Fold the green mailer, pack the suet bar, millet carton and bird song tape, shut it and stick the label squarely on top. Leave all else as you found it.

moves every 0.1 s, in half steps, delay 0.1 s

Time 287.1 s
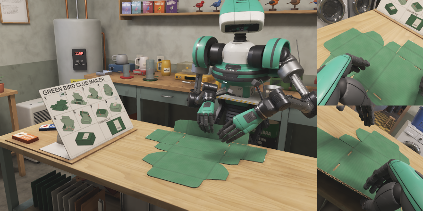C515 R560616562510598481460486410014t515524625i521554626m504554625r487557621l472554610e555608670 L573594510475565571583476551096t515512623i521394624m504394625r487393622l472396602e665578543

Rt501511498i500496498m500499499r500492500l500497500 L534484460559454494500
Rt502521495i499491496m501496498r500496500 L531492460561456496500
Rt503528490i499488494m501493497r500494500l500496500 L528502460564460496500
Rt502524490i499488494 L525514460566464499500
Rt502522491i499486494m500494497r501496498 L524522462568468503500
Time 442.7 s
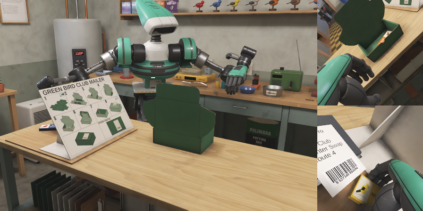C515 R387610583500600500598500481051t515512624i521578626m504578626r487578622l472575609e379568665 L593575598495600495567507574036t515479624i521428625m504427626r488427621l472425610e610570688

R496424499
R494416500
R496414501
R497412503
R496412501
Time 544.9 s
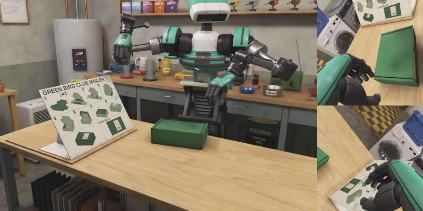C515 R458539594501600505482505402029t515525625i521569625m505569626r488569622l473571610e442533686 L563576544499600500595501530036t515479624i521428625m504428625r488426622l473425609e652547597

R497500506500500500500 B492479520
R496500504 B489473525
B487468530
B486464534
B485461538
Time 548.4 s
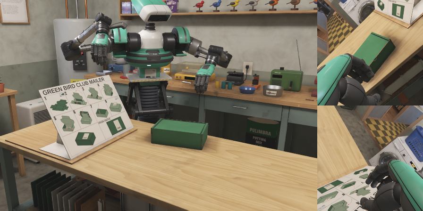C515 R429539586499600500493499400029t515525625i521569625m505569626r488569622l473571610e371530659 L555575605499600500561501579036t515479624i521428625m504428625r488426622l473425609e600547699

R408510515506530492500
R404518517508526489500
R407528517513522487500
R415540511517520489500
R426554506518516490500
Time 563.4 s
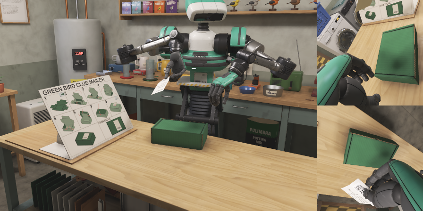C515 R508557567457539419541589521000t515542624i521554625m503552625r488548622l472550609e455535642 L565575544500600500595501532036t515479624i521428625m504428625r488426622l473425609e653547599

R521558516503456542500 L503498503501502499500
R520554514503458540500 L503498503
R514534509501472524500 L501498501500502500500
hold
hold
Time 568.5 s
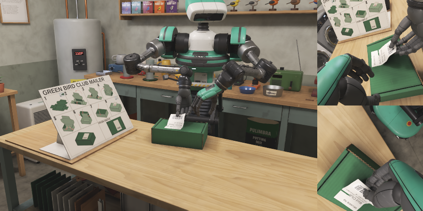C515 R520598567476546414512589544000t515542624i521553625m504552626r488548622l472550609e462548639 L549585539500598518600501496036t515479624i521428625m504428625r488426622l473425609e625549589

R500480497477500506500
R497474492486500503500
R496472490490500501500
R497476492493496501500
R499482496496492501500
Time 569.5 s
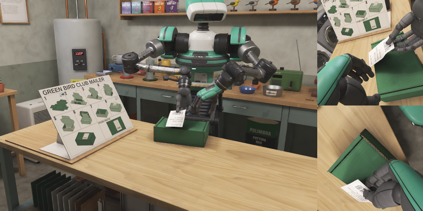C515 R520596567480531407507595531000t516541624i521553625m504552625r488548622l472550609e460547641 L549585539500598518600501496036t515479624i521428625m504428625r488426622l473425609e625549589

R501516507518500496500
R500508503530500493500
R501504499537500492500
R501504496541500493500
R500504494541500493500
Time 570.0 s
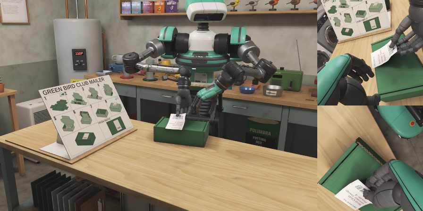C515 R520599568482556419512583554000t516541624i521553625m504552625r488548622l472550609e462546638 L549585539500598517600501496036t515479624i521428625m504428625r488426622l473425609e625549589

R499504493540500492500
R497504492541500490500
R499504493533500493500
R499502496517500497500
R500500500
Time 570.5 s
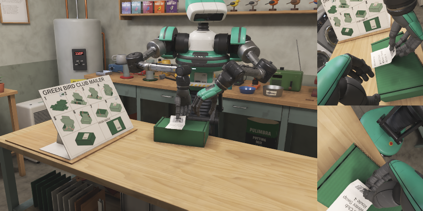C515 R520601567487578439517563576000t516542624i521553625m504552625r488548622l472550609e467545633 L549585538500598518600501496036t515479624i521428625m504428625r488426622l473425609e625549589

hold
hold
hold
hold
R497500500
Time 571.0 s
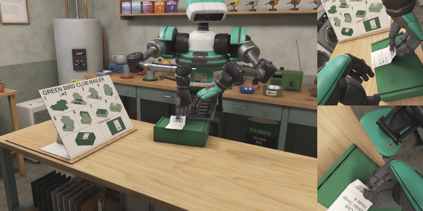C515 R520601567487578439517563576000t516542624i521553625m504552625r488548622l472550609e467545633 L549585539500598518600501496036t515479624i521428625m504428625r488426622l473425609e625549589

hold
hold
Ri499494498
hold
L499502504500502500500
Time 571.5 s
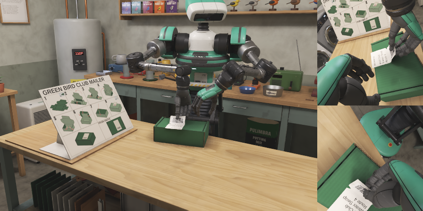C515 R520601567487578439517563576000t515542624i521553625m504552625r488548622l472550609e467545633 L549585539500598518600501496036t515479624i521428625m504428625r488426622l473425609e625549589

R500500500 L496518524500514500500
L490536544500526500500
L486544551500528500500
L489544545500522500500
L490544538500516500500
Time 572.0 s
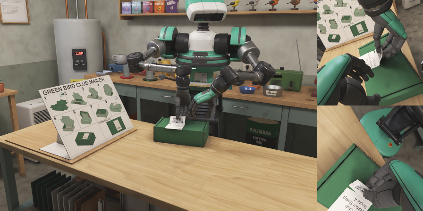C515 R520601567487578439517563576000t515542624i520553625m504552625r488548622l472550609e467545633 L547593548503598517598501478036t515479624i521428625m504428625r488426622l473425609e624553591

L491542531500512500500
L494538520500508500500
L496532510
L499528504
L500522500
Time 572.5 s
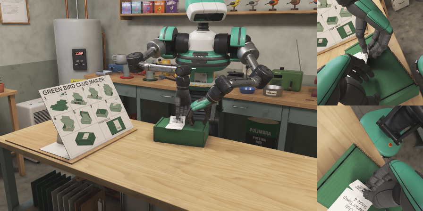C515 R520601567487578439517563576000t515542624i520553625m504552625r488548622l472550609e467545633 L545603552505598517596500472036t515479624i521428625m504428625r488426622l473425609e624557593

L500512500
Lm500499501
Lm500498501
hold
R500500500497500500500
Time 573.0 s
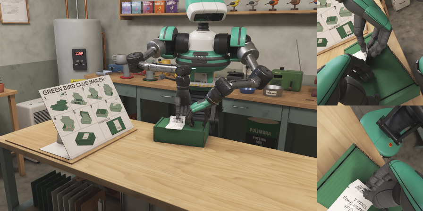C515 R520601567486578439517563576000t515542624i520553625m504552625r488548622l472550609e467545633 L545603552503599516596501472036t515479624i521428625m504429624r488428621l473425609e624558593

R500496503483500503500 Lm500497502r499499501
R500494503469500506500
R500492503462500507500 Lm500496502r499498501
R500492503462500507500
R500488500462500507500 Lr499498500
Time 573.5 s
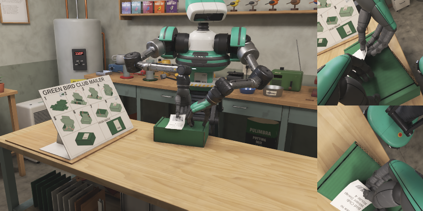C515 R520599567483559421513581558000t515542624i520553625m504552625r488548622l472550609e462545638 L545603552503599516596501472036t515479624i521428625m504429625r488428622l473425609e624558593

R500486500463500508500 Lm500495502
R500484497467500507500
R499482496473500504500 Lm499495502
R497480494482500504500
R497478494489500503500 Lm499494502
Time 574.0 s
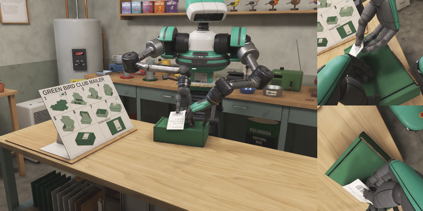C515 R520594566480535409508594534000t515542624i520553625m504552625r488548622l472550609e460546641 L545603552503599516596501472036t515479624i521428625m504429625r487427621l473425609e624558593

R497476492493500501500 Lm499494503
R497476492494500500500
R497484494496500501500 Lr500499501
Lm500493503
hold
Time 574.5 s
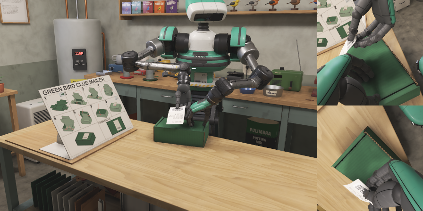C515 R519589565480531407507595530000t515542624i520553625m504552625r488548622l472550609e459544641 L545603552503599516596501472036t515479624i521428625m504429625r487426622l473425609e624558593

L501512499
hold
Lm499492502
R500502497
Lr500501500
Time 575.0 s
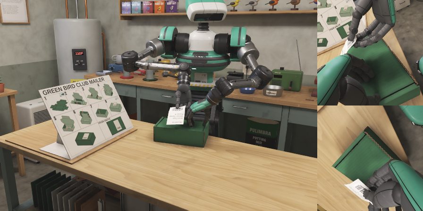C515 R519589565480530407506595530000t515542624i520553625m504552625r488548622l472550609e459544641 L545603552503599516596502472036t515479624i521428625m504428625r487426622l473425609e624558593

hold
Lm499492503
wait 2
R503508511 Lm499491503
R508516525
R510522527
R508522523
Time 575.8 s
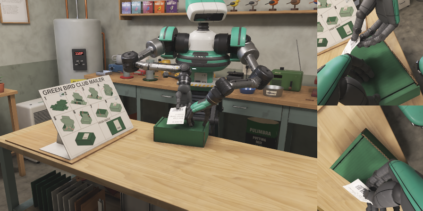C515 R521591568480530407506595530000t515542624i520553625m504552625r488548622l472550609e459546641 L545603552503599516596502472036t515479624i521428625m504428625r487426622l473425609e624558593

R506522517501498499500
R504522513503498500500 Lm499490503r500501499
R503520508507500499500
R503518508511500497500
R500514506521500496500
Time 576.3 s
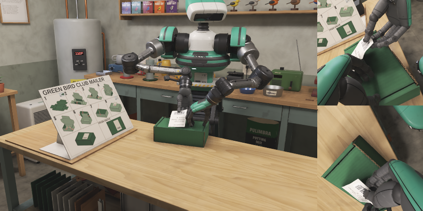C515 R522597572481534408507594533000t515542624i520553625m504552625r488548622l472550609e459548642 L545603552503599516596502472036t515479624i521428625m504428625r487427621l473425609e624558593

R499510501531500494500 Lr500500501
R499506496538500493500
R499506493541500493500 Lm499490503
R499506493542500492500
R497504492540500492500
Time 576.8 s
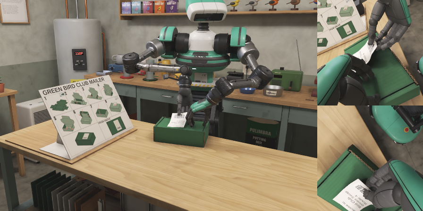C515 R522600573483560422512580559000t515542624i520553625m504552625r488548622l472550609e462546638 L545603552503599516596502472036t515479624i521428625m504428625r487427622l473425609e624558593

R499502493525500494500
hold
hold
Lm499489503r500499500
L500510500
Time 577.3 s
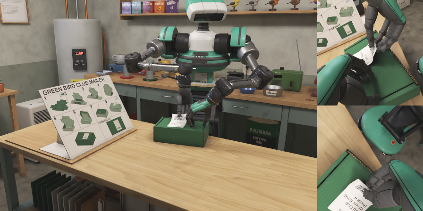C515 R522601573486572432515569571000t515542624i520553625m504552625r488548622l472550609e464546637 L545603552503599516596502472036t515479624i521428625m504428625r487427622l473425609e624558593

R497502497504500499500 L500500500
R497502497507498499500 L500488500e500488494
R497502497507498499500t500511496i500493497 L493480499e497484492
R499500499506498500500 L484474499m501500500r500501500
R500500500504500499500 L472478503m501508498
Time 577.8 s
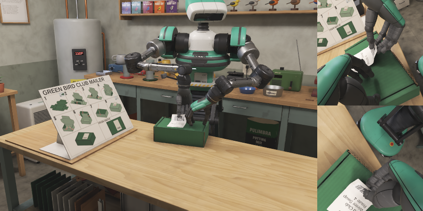C515 R522601572487575435515566573000t515542624i521553625m504552625r488548622l472550609e465546636 L544600552504599517596501472042t515479624i521428625m503417628r487426622l473425609e623555592

L458480503500502500500m501509497
L448488507500504500500m500507498
L446492508500506500500
L448496513500506500500
L448500515499506499500
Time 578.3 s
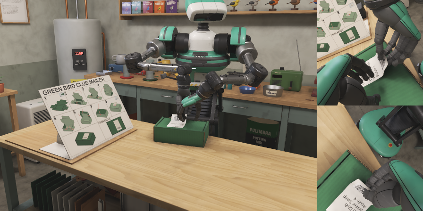C515 R522601572487576436515565574000t515542624i521553625m504552625r488548622l472550609e465546636 L532597553505598517595501469037t515479624i521428625m504427625r487427622l473425609e612553590

L446502517499508499500
L448500515500508500500
L467500510
L489500503499502501500
hold
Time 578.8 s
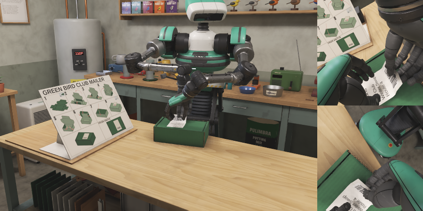C515 R522601572488576436515565574000t515542624i521553625m504552625r488548622l472550609e465546636 L521597557507598517593500464037t515479624i521428625m504427625r487427622l473425609e602552591

hold
L501500501
hold
hold
R500500503
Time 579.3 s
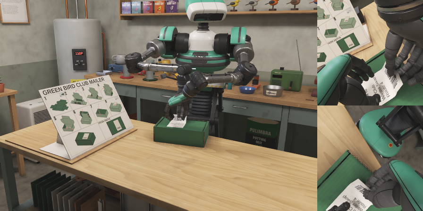C515 R522601572487576436515565574000t515542624i521553625m504552625r488548622l472550609e465546636 L521597557506599516593500464037t515479624i521428625m504427625r487427622l473425609e603552591

hold
hold
hold
L500512503
L500524503
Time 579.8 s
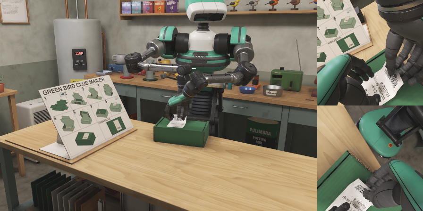C515 R522601573487576436515565574000t515542624i521553625m504552625r488548622l472550609e465546636 L521598557506599516593500464037t515479624i521428625m504427625r487427622l473425609e603552591

L500526503
L501522501
L501520501
L500516500
L500512500r500499500
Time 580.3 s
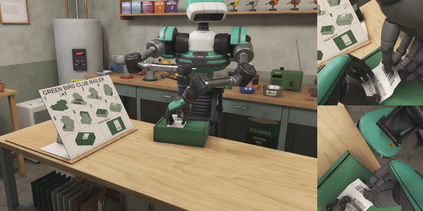C515 R522601573487576436515565574000t515542624i521553625m504552625r488548622l472550609e465546636 L521603557505599516593501464036t515479624i521428625m504429625r488428621l473425609e602554592

R500500500
Lm500498501
Lr500497501
Rt500509497i500495498m500496498 Lm500497502
R500498500t500503499i500498499m500499499 Lr500496501
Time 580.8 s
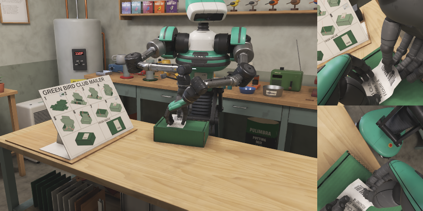C515 R522601573487576436515565574000t515541624i521553625m504552625r488548622l472550609e465546636 L521603557505599516593501464036t515479624i521428625m504429624r488429621l473425609e602554592

Rt500499500i500501500m500501500r500501500l500501500 Lm499497502
Rt500499500i500501500m500501500r500502500l500502500
Rt500498500i500502500m500502500r500503500l500503500 Lm499496502
Rt500498500i500503500m500502500r500503500l500503500 Lr499497501
Rt500494500i500507500m500507500r500507500l500505500 Lr499497501
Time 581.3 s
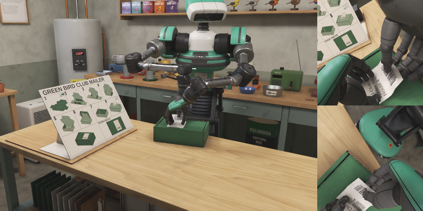C515 R522601573487576436515565574001t516539624i521555625m504555626r488550622l472553609e465546636 L521603557505599516593501464036t515479624i521428625m504429625r488427621l473425609e602554592

Rt500490500i500512500m500510500r500513500l500512500 Lm499495502
Ri500513500r500510500l500510500
Ri499511500r500509500l500507500 Lm499495502
R501498501l500505500
R501498501i500501500m500501499
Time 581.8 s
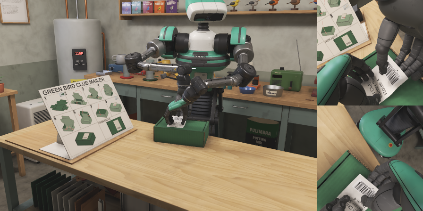C515 R522601573487576436515565574023t516529624i520571625m504564626r488565622l472565609e465546636 L521603557505599516593501464037t515479624i521427625m504428625r487426622l473425609e602554592

Ri501495500
Ri501494500 Li500500501m499495503
R501498501
R500496500
Li500500499r500499500
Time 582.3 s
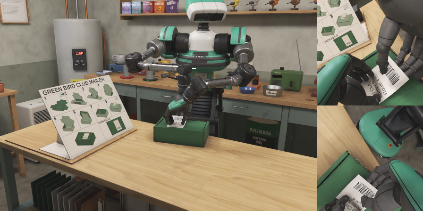C515 R522601573487576436515565574021t516529624i521565625m504565625r488566622l472567609e465546636 L521603557505599516593501464037t515479624i521427626m504428625r487425622l473425609e602554592

R497498497 Lm500495502
Lr500501500
R499498499
hold
R500498500
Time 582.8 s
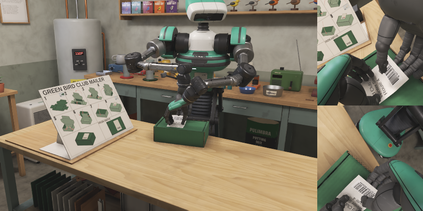C515 R522600573487576436515565574021t516529624i521565625m504565625r488566622l472567609e465545636 L521603557505599516593501464037t515479624i521427625m504428625r487425622l473425609e602554592

R500498503 Lr500502499
R503498508
R504498513
R504496516
R504496518
